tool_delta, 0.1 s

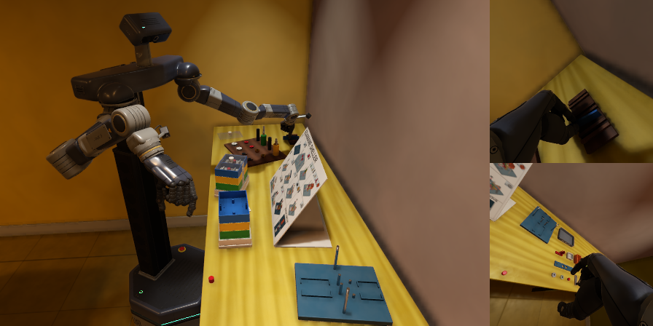R -178 458 647, -8 97 -23, 95 1 -32, 39, tips 15 9 124, 15 84 125, 6 43 74, -10 40 66, -22 39 60. L 257 758 1810, -1 100 8, 1 8 -100, 0, tips 15 -38 124, 16 -52 126, 6 -44 71, -10 -40 63, -21 -39 57. Base. Camera 795, -1 46 89, 100 2 0

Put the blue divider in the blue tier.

R500500500500500500499t500499500i500499500m500500500r500500500l500500500 Lt501493498i501508497m500500498r500500498l500500498 B500500500
